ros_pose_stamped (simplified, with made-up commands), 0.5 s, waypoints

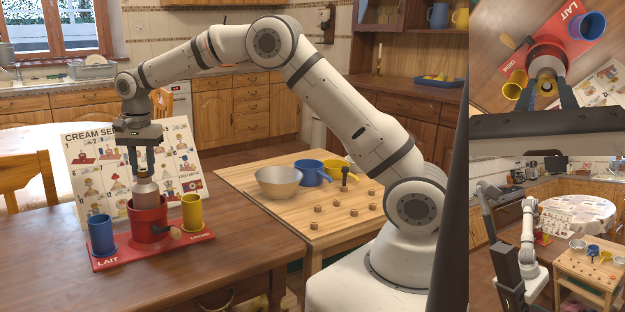R 632 297 217, 0 0 -100, 73 69 0, 32. Base. Camera -256 676 582, 75 -57 -33, -61 -79 -3
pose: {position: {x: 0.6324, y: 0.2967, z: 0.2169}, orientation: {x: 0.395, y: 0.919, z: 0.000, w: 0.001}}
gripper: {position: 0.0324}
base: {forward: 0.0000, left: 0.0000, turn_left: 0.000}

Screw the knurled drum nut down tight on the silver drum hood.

pose: {position: {x: 0.6326, y: 0.2955, z: 0.2170}, orientation: {x: 0.696, y: 0.718, z: 0.000, w: 0.000}}
gripper: {position: 0.0249}
base: {forward: 0.0006, left: 0.0000, turn_left: 0.000}
